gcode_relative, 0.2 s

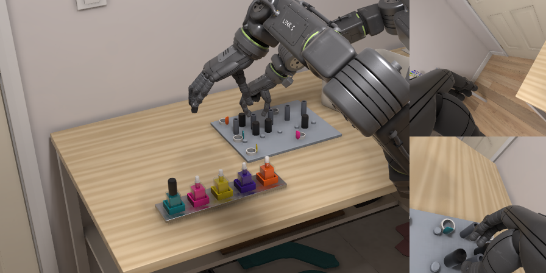R 549 -351 77, 0 0 -100, 98 19 1, 28, tips 12 19 104, 20 60 105, 5 60 105, -8 34 55, -18 33 50. L 433 216 412, 0 0 -100, -93 -38 0, 81, tips 13 10 103, 18 -89 104, 3 -90 105, -11 -90 102, -24 -88 86. Base. Camera 34 1256 993, 33 -80 -51, -93 -36 -4

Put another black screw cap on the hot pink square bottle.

T1 G91 G1 X0.3 Y2.6 Z0.2
